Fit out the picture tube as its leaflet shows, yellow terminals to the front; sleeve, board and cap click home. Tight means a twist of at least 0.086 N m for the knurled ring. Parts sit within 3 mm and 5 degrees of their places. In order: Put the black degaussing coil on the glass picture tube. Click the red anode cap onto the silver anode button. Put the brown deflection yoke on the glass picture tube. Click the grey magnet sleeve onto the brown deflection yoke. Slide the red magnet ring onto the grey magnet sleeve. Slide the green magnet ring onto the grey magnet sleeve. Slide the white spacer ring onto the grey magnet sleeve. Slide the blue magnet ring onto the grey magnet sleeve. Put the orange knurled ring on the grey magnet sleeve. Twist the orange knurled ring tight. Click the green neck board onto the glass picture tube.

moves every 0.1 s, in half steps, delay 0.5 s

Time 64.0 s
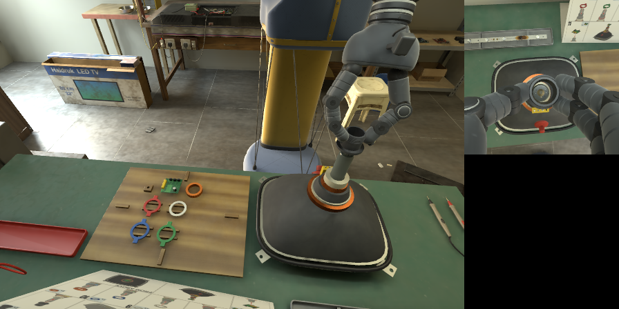C545 R556573336487589457403498525026t500476676i515525677m485524678e474461417

hold
R504498501
hold
hold
R502510505
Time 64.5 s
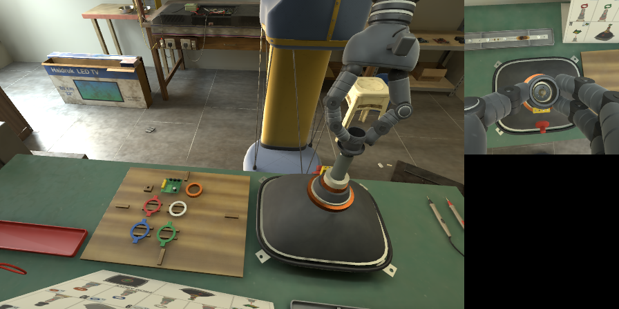C545 R556573336488589457403499525026t500476676i515525677m485524678e474461416

R502526505502502501500
R502532505
R503532503
R501542503
R501552503e505530485
R501556503
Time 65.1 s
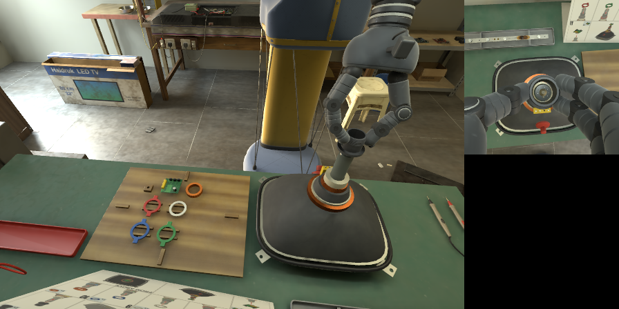C545 R557575336488589457403499525026t500476676i515525677m485524678e474462416

R503550503
R503530503
R503508503
R503498503
hold
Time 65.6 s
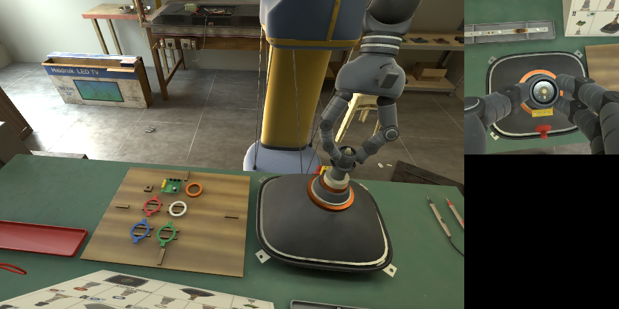C545 R556587336487590458403498526026t500476676i515525678m485524678e475468413

hold
R501502503
R501506503
R503508503
R503506503
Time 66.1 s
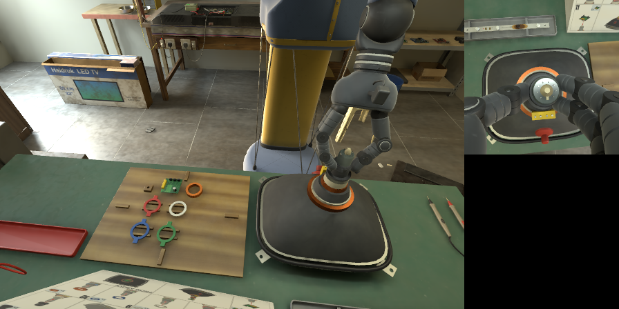C545 R557592337487590457403498526026t500476676i515525678m485524678e476472411

R503506503
R503508503
R503512503
R503514503
R503518503
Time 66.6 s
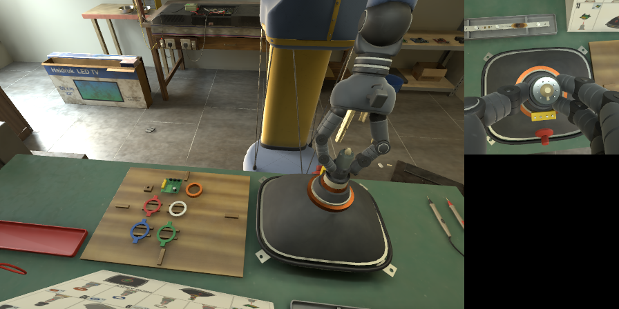C545 R556594337487590457403498526026t500476676i515525678m485524678e476473411

R503522503
R502498501500500500500
hold
hold
hold
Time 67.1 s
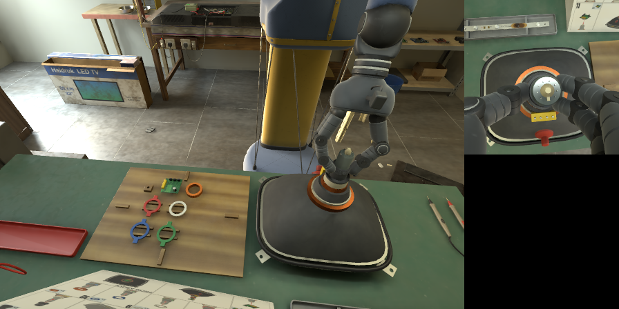C545 R556595336487589457403498526026t500476676i515525677m485524677e476473410

hold
hold
R503496503
R503492503
hold
